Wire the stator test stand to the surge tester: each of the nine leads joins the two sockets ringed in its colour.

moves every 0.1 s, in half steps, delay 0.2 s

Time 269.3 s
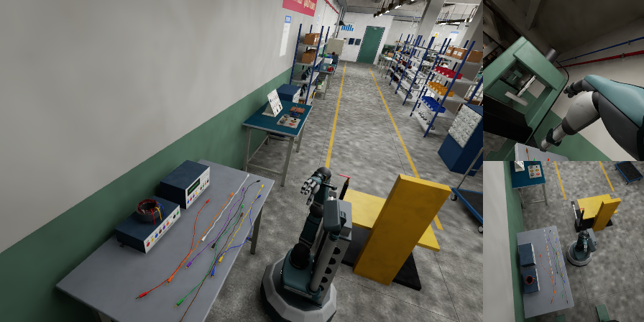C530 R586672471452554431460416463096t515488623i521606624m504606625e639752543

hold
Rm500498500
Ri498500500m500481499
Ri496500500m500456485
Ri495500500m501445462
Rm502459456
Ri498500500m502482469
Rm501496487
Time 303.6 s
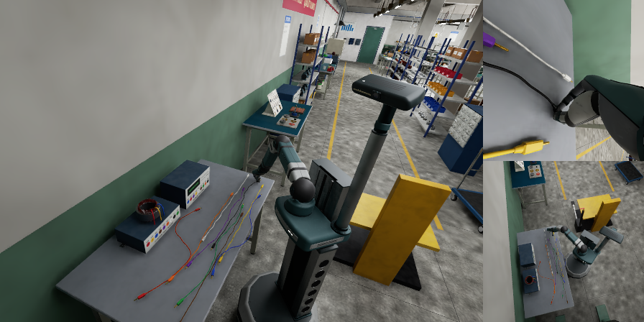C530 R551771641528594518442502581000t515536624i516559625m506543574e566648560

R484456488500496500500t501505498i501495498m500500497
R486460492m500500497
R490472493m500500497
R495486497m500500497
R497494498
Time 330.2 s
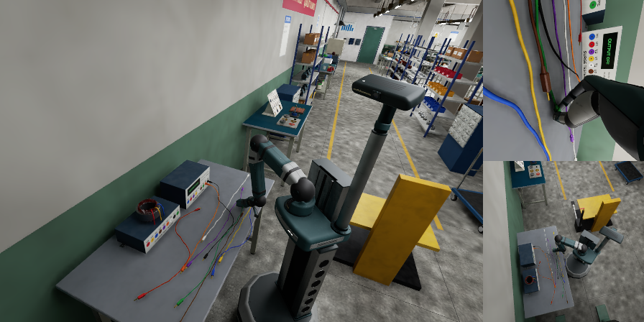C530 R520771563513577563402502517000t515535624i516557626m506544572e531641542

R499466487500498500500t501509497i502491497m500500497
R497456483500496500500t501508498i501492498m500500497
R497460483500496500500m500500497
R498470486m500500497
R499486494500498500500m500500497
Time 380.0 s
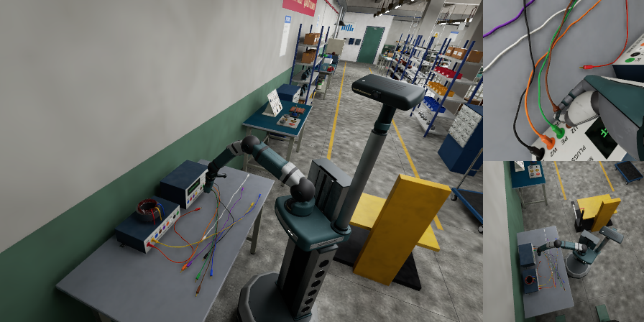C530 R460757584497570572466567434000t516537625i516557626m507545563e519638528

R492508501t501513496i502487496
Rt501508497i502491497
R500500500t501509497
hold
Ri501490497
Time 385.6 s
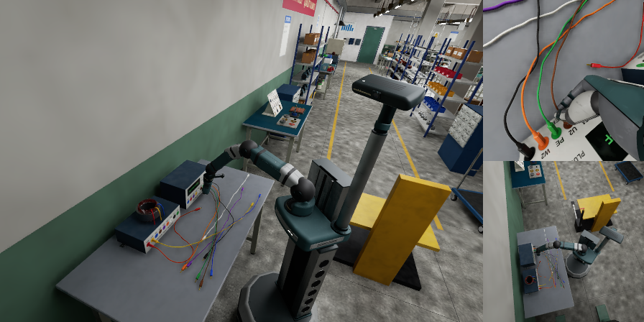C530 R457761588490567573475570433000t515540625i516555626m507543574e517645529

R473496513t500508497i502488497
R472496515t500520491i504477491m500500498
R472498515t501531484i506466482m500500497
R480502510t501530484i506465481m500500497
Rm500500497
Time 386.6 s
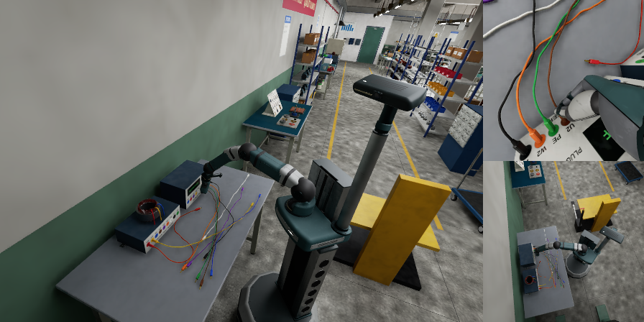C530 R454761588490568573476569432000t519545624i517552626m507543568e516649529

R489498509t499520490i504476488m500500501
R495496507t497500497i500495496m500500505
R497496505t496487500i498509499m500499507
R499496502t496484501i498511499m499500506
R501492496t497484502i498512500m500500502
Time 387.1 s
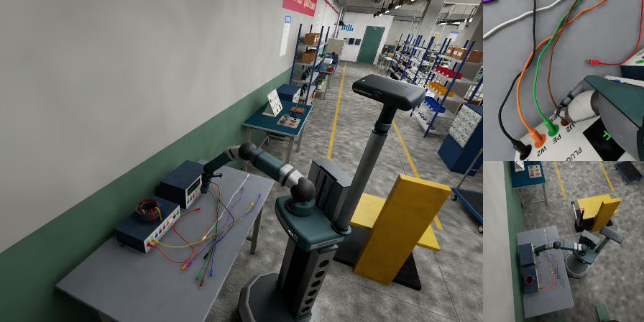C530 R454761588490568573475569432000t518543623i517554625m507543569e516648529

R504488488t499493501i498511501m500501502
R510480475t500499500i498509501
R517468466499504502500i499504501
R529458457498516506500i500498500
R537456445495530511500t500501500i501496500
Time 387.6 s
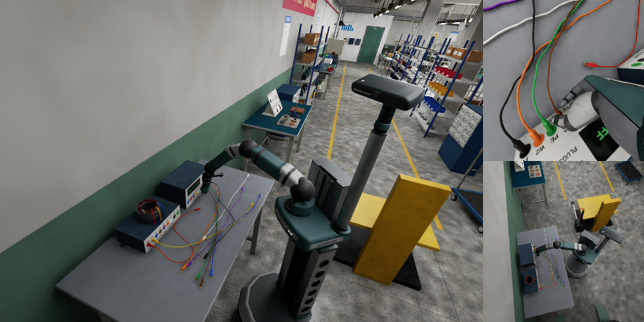C530 R455758585489567573475569433012t515529624i515568625m507544574e517644528

R537462421491542516500
R533474396487548518500t500497500i500501500
R522488376485550521500
R517496367482548522500
R513500362481548523500
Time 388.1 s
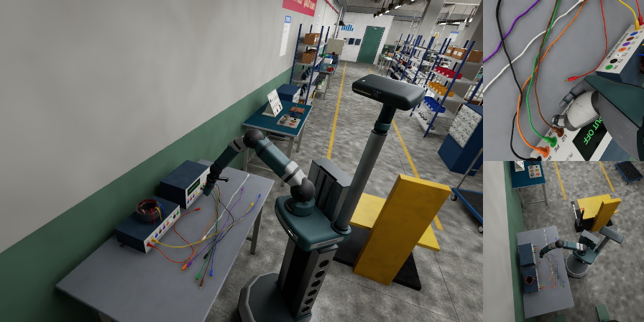C530 R465749566503572569446560440011t515528624i515566625m507544574e521625520

R512500359478546524500
R512500359475546524500
R514500360474544523500
R514502360470542521500
R514502360468540521500
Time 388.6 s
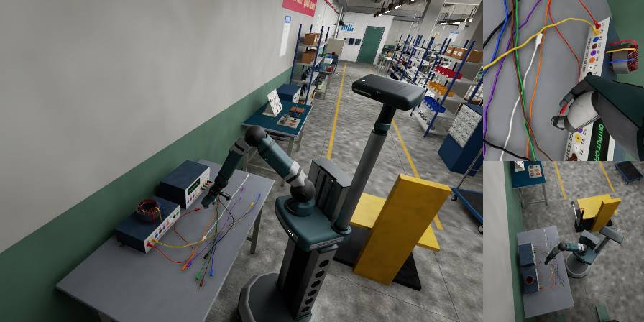C530 R469749531512585551415535460014t515526624i515567625m507544574e521614505

R516502361466538520500
R517502360464536519500
R517502360463536518500
R517502360460534515500
R517504362458532514500
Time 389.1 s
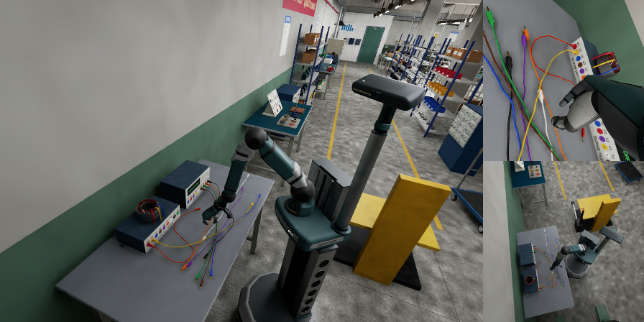C530 R474750495508597521402511485014t515526624i515567625m507544574e520610490

R518508365457530511500
R518518372457526509500
R517530384459524505500
R514542404463522503500
R512548425469518502500
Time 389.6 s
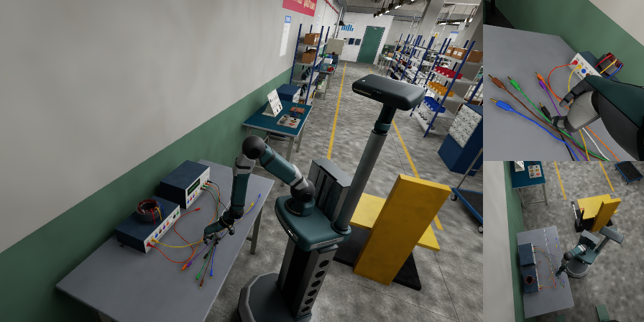C530 R478753461499599484400500510014t515526624i515567625m507544574e518613473

R509544450479512502500
R507532470
R503516485
R501504496498500499500
hold
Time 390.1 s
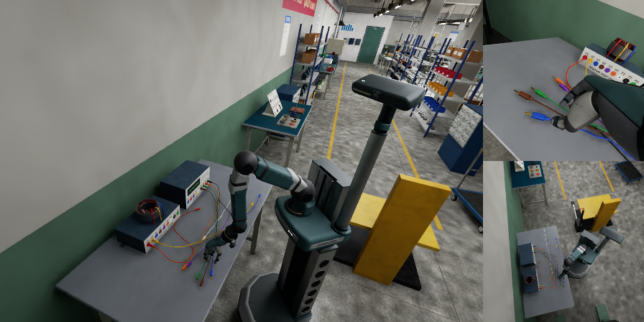C530 R480762446495594466402502520014t515526624i515567625m507544574e511625462

R500500500
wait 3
R500504493499498502500t500504499i500497499
R500510486499496502500t501509498i501492498m500500498
R503520475500492500500t500504499i500496499m500500499
R505526469500492500500t501507498i501493498m500500498
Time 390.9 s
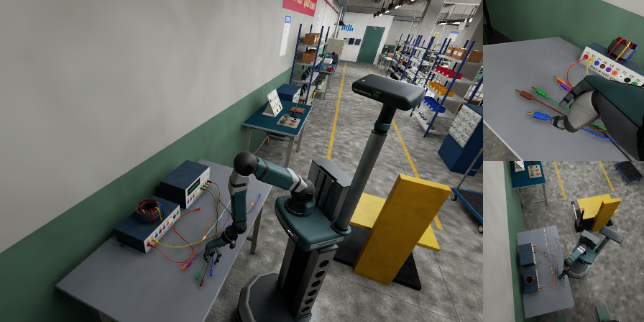C530 R480763446495594465402502520013t515527624i515566625m507544574e510626461

R504530473500492500500t499496501i499504501m500500501
R503530482
R501524491
R500516497500498500500t500503501i500498501
R501508498
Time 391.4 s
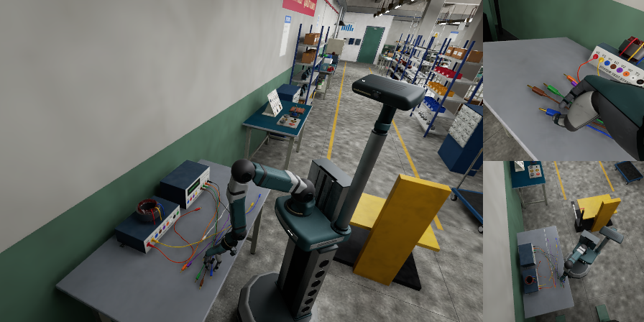C530 R481769440497594465401502515008t515531624i515563625m507544574e508633456

Rt500505500i500495500
R502502497t500505500i501494500
Rt500505500i501494500
Ri501494500
R502502497t501505498i501494498
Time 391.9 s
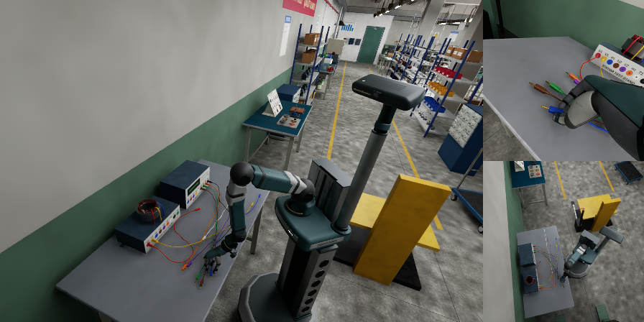C530 R481771439497594465401502514003t515534624i515560626m507544574e507635455

Rt501511496i502488495m500500497
R502500497t502517493i503484492
R500492503i503485494m500500497
R500480507t501514495i502486495m500500497
R500466514500504500500t500508497i500491497m500500497
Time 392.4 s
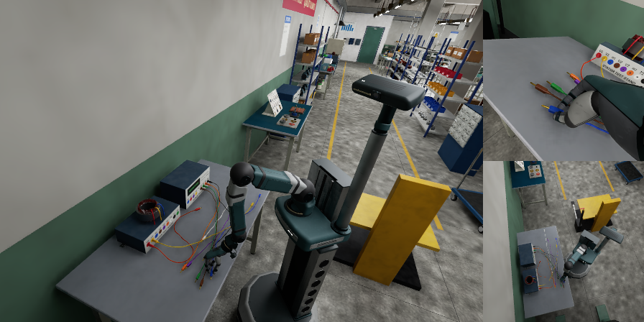C530 R481771438497594465401502514000t515536624i516557625m507544572e507635455

R500456517t500506499i500492498m500500497
R500460517500504500500m500500497
R499472512t501507498m500500497
R500486507500502500500t501508497m500500497
hold
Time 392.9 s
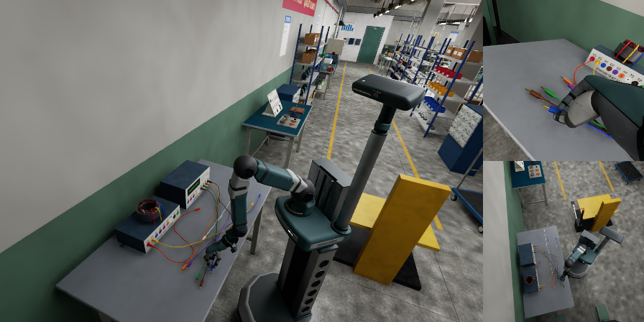C530 R481763442496594465401502516000t515535624i516558626m507544567e511626458

Rm500501497
R500500500
R497498500
R487490501496508495500
R474482501491516491500
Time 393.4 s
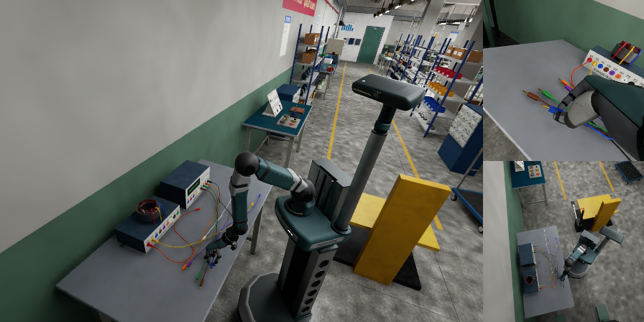C530 R481761443496594465401502517001t515536624i516558626m507545563e511625459

R452468505485528487500
R434460509480538483500
R420460512477544481500
R414466514475548480500t501508498i502491497
R411474518477550481500t501510497i502490496
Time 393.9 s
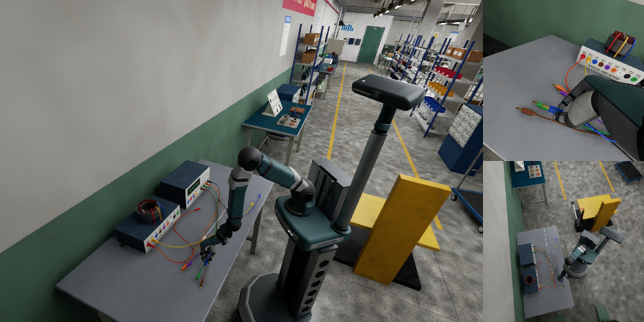C530 R472756443497590457407513533001t515536624i516558626m507545563e515619462

R410482519477550481500t501512496i502488495
R409488524478550482500t501514496i502487495
R408494525480550483500t501516495i502486495
R409500528480550483500t502517494i503484494
R410502529480550483500
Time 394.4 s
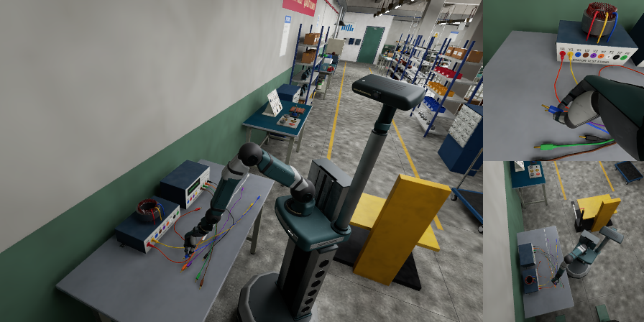C530 R450749446490580441433538563000t515536624i516557625m507545563e514618467

R412502533483552483500
R419502541483552483500i502483493
R434504551483552486500
R453506562485554487500
R476510571487554488500
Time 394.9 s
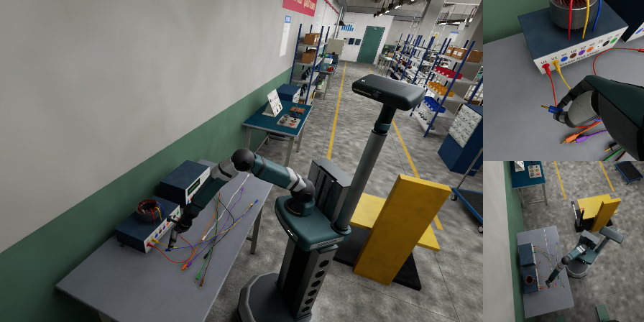C530 R426749453474573437473558577000t515537624i518558626m507545563e507628470

R491514577488554486500
R498526572489552487500
R493534564489548487500
R485542548493538490500
R477540533495528494500
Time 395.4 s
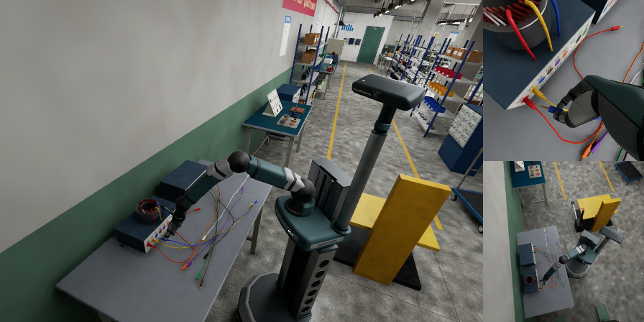C530 R419752470454570445517568572000t515537624i518558626m507545563e504634477

R477532518497516498500t503516494i501483493
R483520510498508499500t503513496i500485495
Rt503511496i500487495
R499502502t502506498i500492497
hold
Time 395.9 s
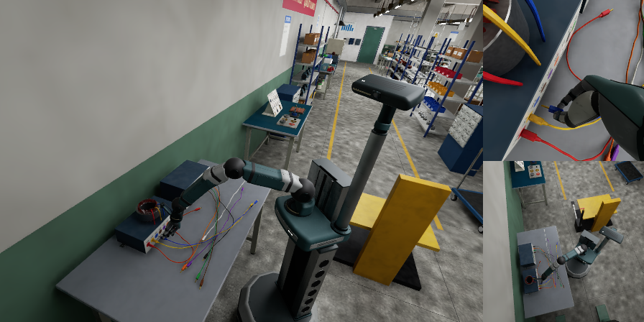C530 R414761478446570453536569563000t516537624i517558626m507545563e500645481

Ri501493498
Rt501508498
hold
hold
hold
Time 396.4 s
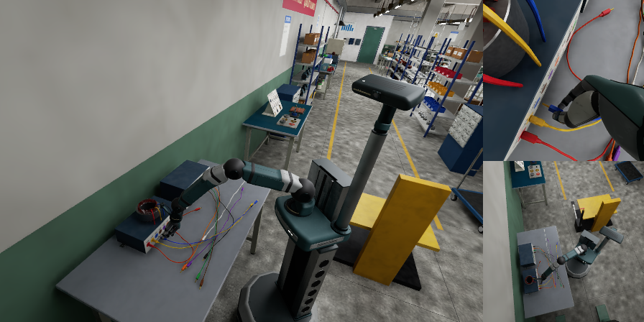C530 R414761478446570453536569563001t517536624i516558626m507545563e500646481

R496500502502494504500
R492500504503490507500
R491502506502492504500t500507498
R489500505
R488500503
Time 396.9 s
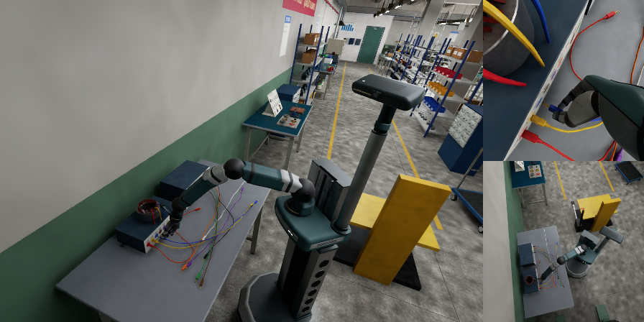C530 R413761479446569452531569565001t517536624i516558626m507545563e500646481

R488500503
R489500505
R489500505
Ri502490497
R493500503t502509497i502488496
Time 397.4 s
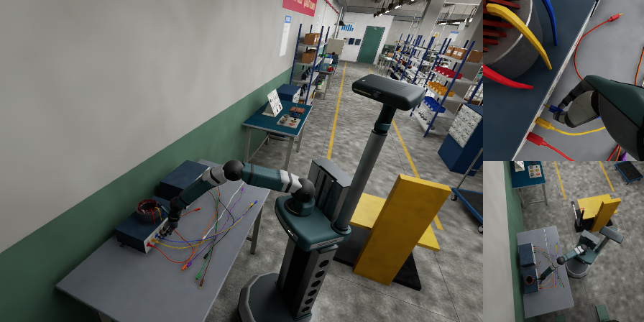C530 R410762480447570452531569565000t515536624i516558626m507545563e499648482

Rt502511496i502487495
Rt503513496i502485495
Rt504514495i503484494
Rt504516495i503483493
Rt504519493i504479491
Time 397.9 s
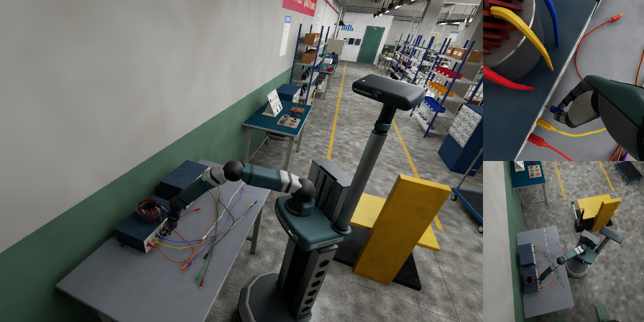C530 R410762480447570452531569565000t514537624i516558626m507545563e499649482

R492500501t505528487i506471485
R488500503t506529486i506470484
R484498506t506530486i506469484
R484498506
R485498507
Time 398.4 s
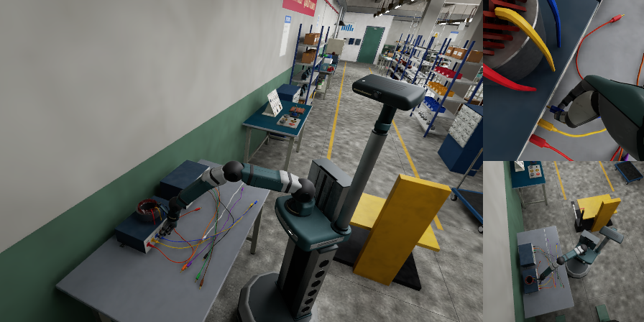C530 R409762480447570452531569565000t514538624i516557625m507545563e499650482

R487498505t506523491i505476489
Rt503508498i502491497
R493500503t501499500i500501500
R497500500t502497500i500503500
R504502498t501495500i499505500
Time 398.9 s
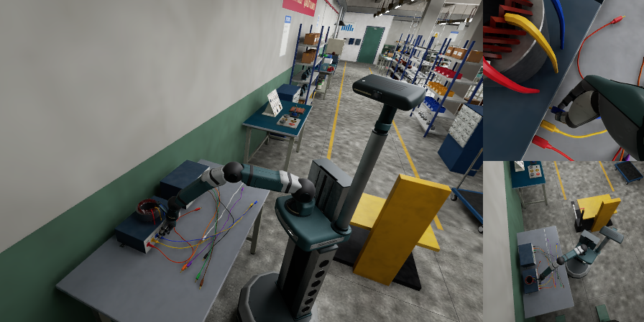C530 R408761481447570452531569565000t512537624i516558626m507545563e499651482

R515500493500498500500t502495500i499505500m500498503
R521498491t502496500i499503500m500499503
R525498486i500501500m500499508
R523500485499502502500t502504501i501494500m499500509
R515498489t501504501
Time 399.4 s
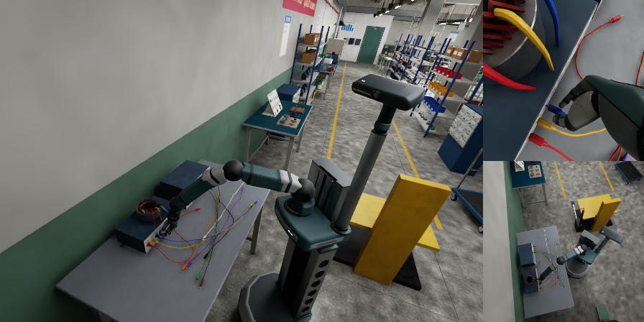C530 R410761480447570451531569566008t514531624i515564626m507544565e499649482

R507498493t500504500i500494499
Rt500506500i501494500
R500498500i501494500m500500501
Rt500505500i501494500
R497498500t500505500i501493499
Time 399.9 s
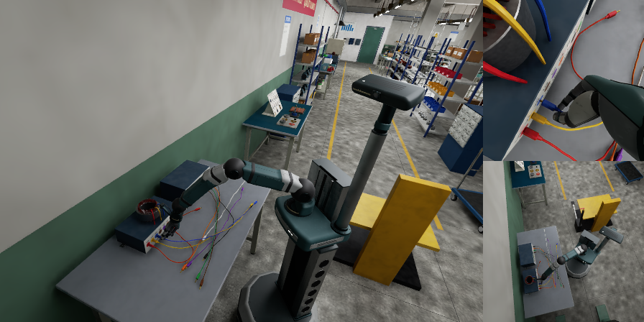C530 R413761478446569452531570565000t515536625i516557626m506544574e500645480

R492498501t500505500i501493498
R489498502t500507500i501493498
R484498506i500497499
R477498508500500500500t502508498i501493498
R471496509t504520492i504478491m500500497
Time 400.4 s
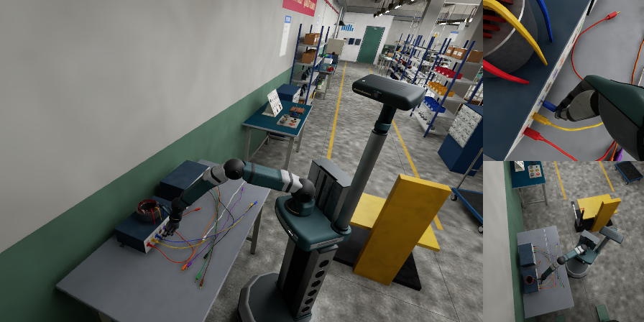C530 R412761478447569452531569565000t513542626i516554626m506544574e500646481

R467494508t506530486i507467483
R469496510t507533483i508463479m500500497
R475502507t507532484m500500497
Ri508464480m500500497
Rm500500497
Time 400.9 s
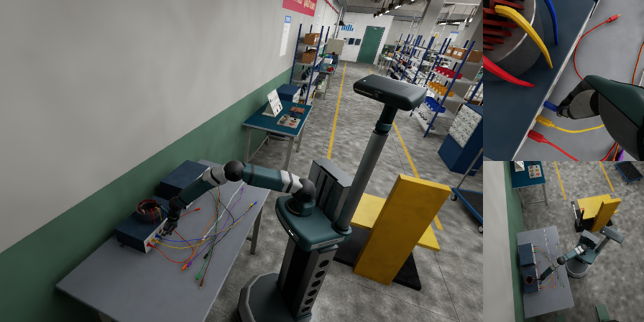C530 R410761479448570452532569565000t512546624i516553626m506544571e499649481

Rm500500497
Rm500500497
R477500505
R483500503t506521490i505475487m501500500
R490498500t504500498i501495497m500500502
R494500498t504486500i499509499m500498505
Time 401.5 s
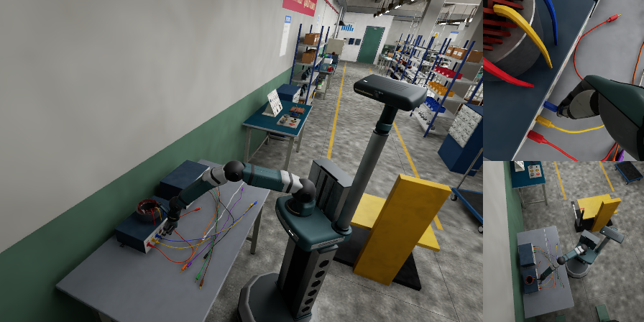C530 R410761479448570452532569565000t511546624i516553626m506544567e499649481

R497498498t504484500i499511499m500500506
R502494501t503484500i499512499m500500502
R509490504t501492500i499510500m500500502
R521480508502498501500t499498500i499505500m500500502
R533470509503492502500i500499501
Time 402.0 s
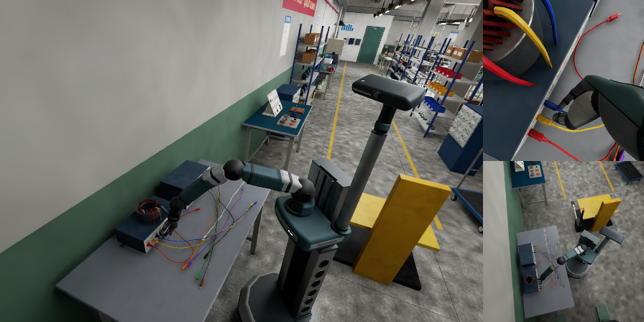C530 R410760479447569452531569565007t516531624i516563625m506544572e500647481

R541462507507478507500t500502501i500497501
R546462504512462511500
R551468504517452514500t500501500
R556478508521448515500t500497500i500503500
R560488516523446516500i500503500
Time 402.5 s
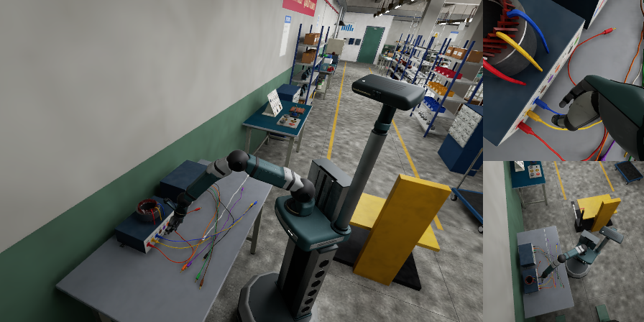C530 R419753480450569447517567572009t515530625i515565626m506543574e504634482

R561496521526446516500
R561502524528448515500
R561504524531448515500
R560508523533450516500
R560514523534452514500
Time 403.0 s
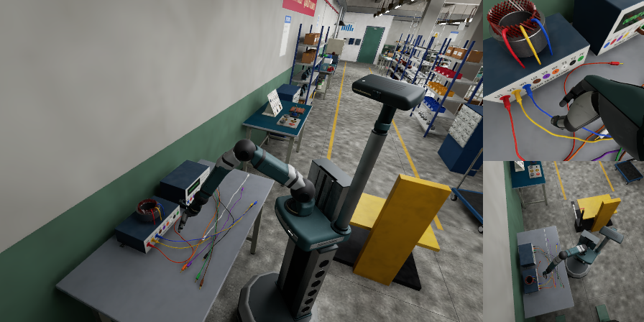C530 R435750484466575443472549582013t515527625i515567626m506544574e510623486

R558520519537452514500
R553528516538452512500
R550536513537456510500
R543540509533462509500
R533536506525474506500
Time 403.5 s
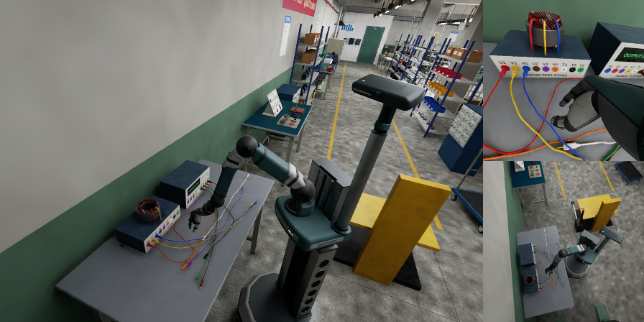C530 R450754491478588457433518572014t515527625i515567626m506544574e512621490

R522526504515484503500
R510514503
hold
hold
R500500500500500500500
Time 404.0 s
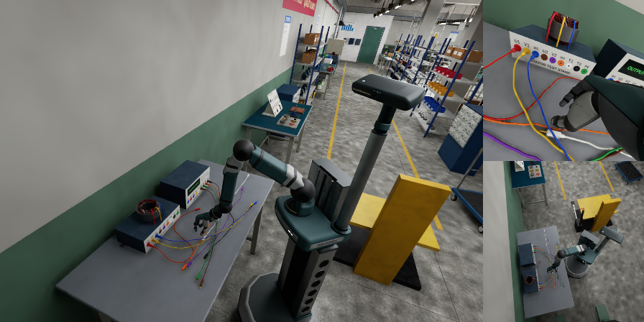C530 R458762493481594470419502558014t515527625i515567626m506544574e509627492

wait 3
R513502507500502500500t500505499i500496499
R526506516500504500500t501515496i501487496m500500498
R543512526500508500500t500506499i500496499m499500500
R553518533500510500500t501513496i502488496m500500498
R548524529500510500500t499494502i499504502m500500501
R532530520500506500500t500498501i500502501
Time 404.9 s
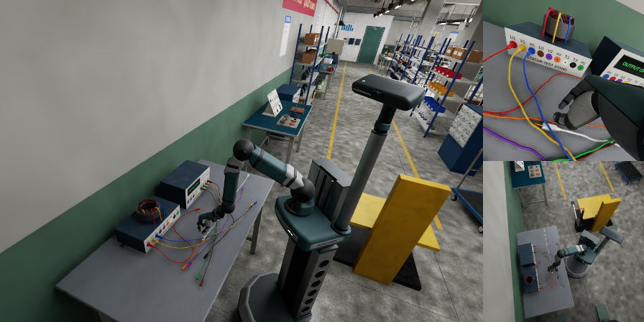C530 R462763496480594471420502561000t516536622i516559623m506544573e509627494

R514530508t500494502i499506502
R501526496t500495501i499504501
R492516484500496500500t500494501i499505501
R487508473500492500500t500495501
R483504468500492500500
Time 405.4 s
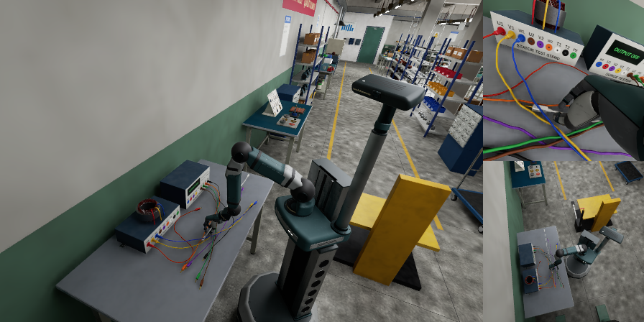C530 R469770499479593472423502564004t515533624i516561625m506544574e507633498

R483502466500492500500t500498500i500502500
R485502472500492500500
R491502479
hold
Ri500501501
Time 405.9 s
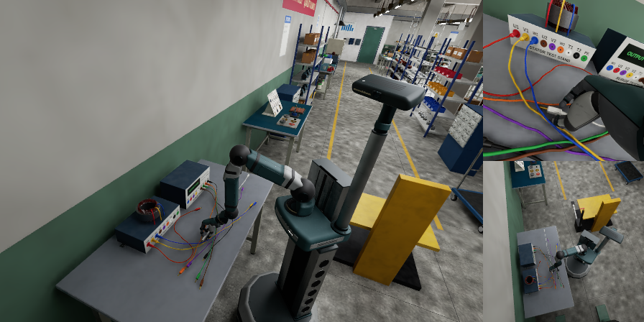C530 R466771492481594470419502559011t515528624i515565625m506544574e505635493

hold
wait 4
R500502500t500502499i500496499
R500502503t501508498i501491497m500500498
R501504506t500503500i500496499m499500500
R501502506500502500500t501506499i501494499m500500498
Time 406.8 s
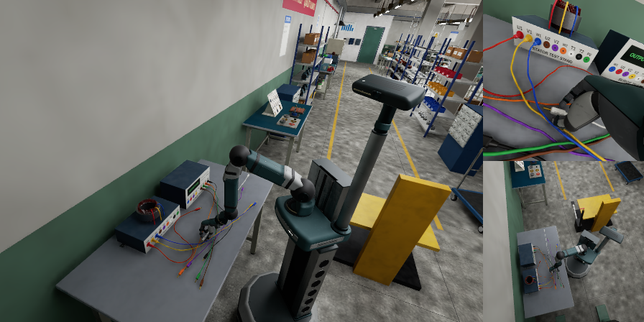C530 R465771491481593470419502558011t515528624i515565626m506544574e505635492

Rt500500501i500500501m500500501
R501500498500500500500t499501501i500499501
R500500497t499500500i500501500
Rt500507498i501494498m500500498
R498502499t501512495i502488495m500500497
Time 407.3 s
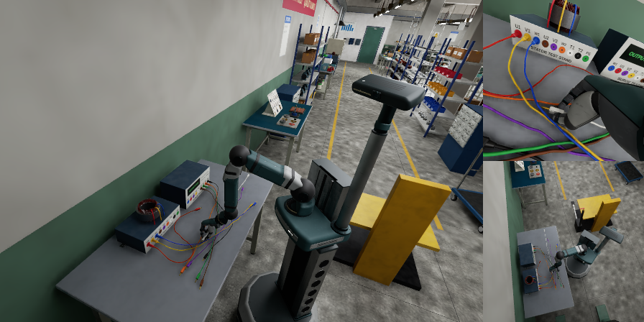C530 R465771492481593470419502559003t516533624i516559625m506544574e505635493

R500502497t501513495i502488495m500500497
R498500496t501508498i501492498m500500497
R498500499t500503500i500497500m500500497
R503498507i500496499m500500497
R508498516500504500500t500505499m500500497
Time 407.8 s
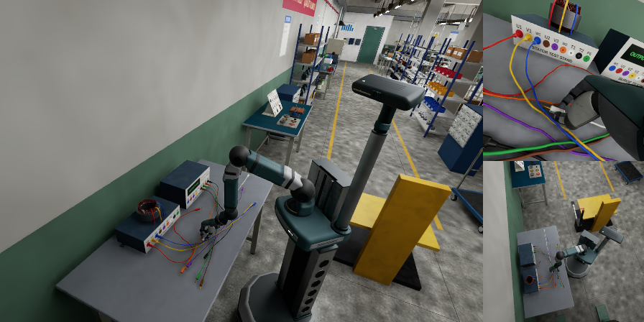C530 R465772491481593470419502558000t516536623i517558624m506544571e505635492

R512492528500508500500t500505499m500500497
R514482535500510500500t501506499i501495499m500500497
R516466533500508500500m500500497
R515458528500508500500t500506498
R510460520t500507498i501493498m500501498
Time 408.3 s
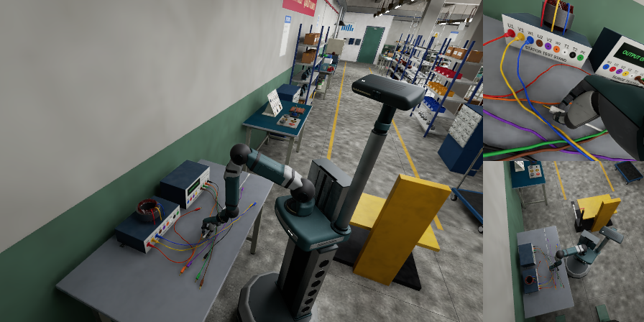C530 R467770496479593471422502562001t516535624i516558625m506544566e506633496

R505472513
R501484506
R500494503500500500500
hold
hold
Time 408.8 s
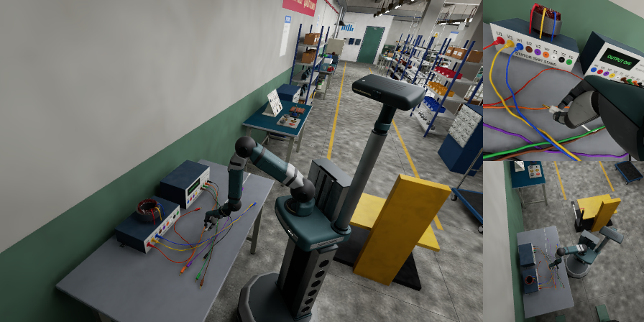C530 R469762501478593472424502565001t516535624i516558625m506545563e511625498

hold
hold
R479500512
R451500527501500498500
R416500546503500500500
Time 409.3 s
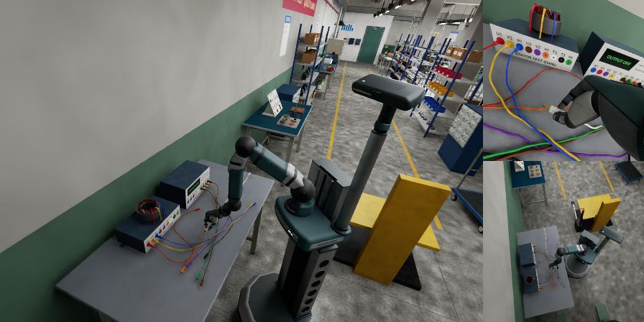C530 R469762501478593472424502565001t516535624i516558625m506545563e511625498

R392500558504500501500
R391508560504500501500t500508497i501492497
R407520551503500500500t500510497i501490497
R438534535503500500500t501512496i502488496
R469542520t501513496i502487495
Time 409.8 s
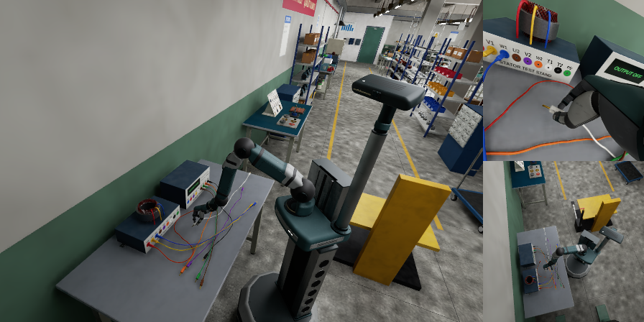C530 R448762511479594474424501565001t516535624i516558625m506545563e509630501

R491538509t501515495i503485494
R499526504t501509497i502491497
Rt500503499i500497499
R500504500t500499500i499501500
Rt500497500i499503500
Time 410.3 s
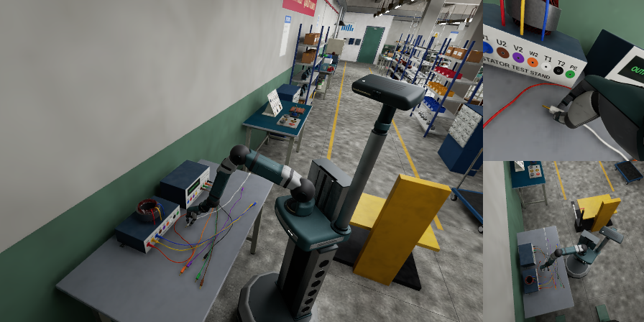C530 R440771516479595476424500565000t515536624i517557625m506545563e505640503

Rt500495500i500505500
Rt500492500i500509500m500498503
Rm500499504
Rt500495500i499504500m500499508
hold
